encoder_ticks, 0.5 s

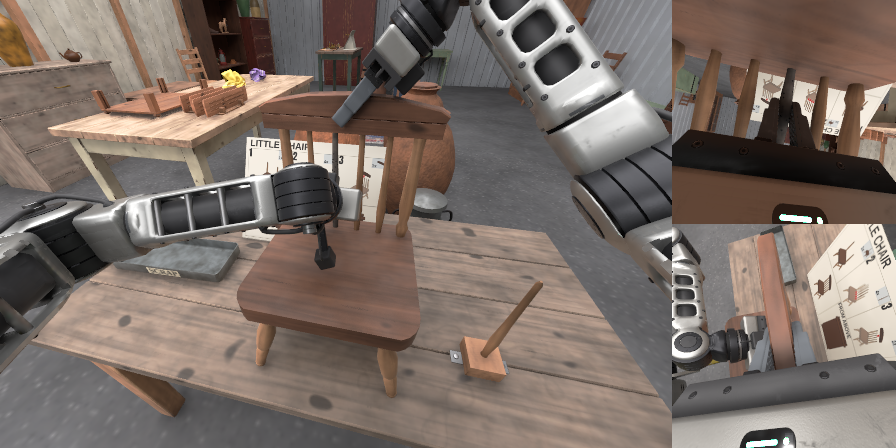R joints 90 9 -45 65 -91 95 -26, 529 31 1011, 8 64 -77, 99 -12 0, 22. L joints 75 28 -77 114 -152 86 73, 530 45 842, 80 -10 -59, 12 99 0, 14. Torso joints 227. Base. Head 5 38. Camera 126 8 1112, 79 7 -62, 9 -100 0
3070,2155,1532,2791,1017,3128,1747,22,2903,2367,1173,3350,323,3028,2884,14,227,0,0,2048,2106,2480

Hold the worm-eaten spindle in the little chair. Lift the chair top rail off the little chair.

3118,2138,1537,2739,1029,3148,1740,0,2903,2368,1173,3351,322,3029,2884,0,227,0,0,2048,2107,2480
